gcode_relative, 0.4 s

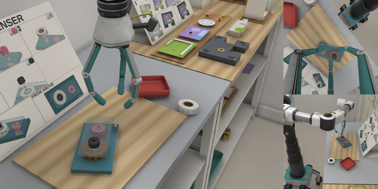R 480 53 155, -1 -1 -100, -38 92 0, 50, tips 0 -31 199, 27 16 199, -27 16 199. Camera 73 537 592, 47 -68 -56, -81 -58 2

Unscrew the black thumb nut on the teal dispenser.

G91 G1 X13.7 Y40.3 Z-43.8 A0.0 B-0.3 C-8.8 S50.4
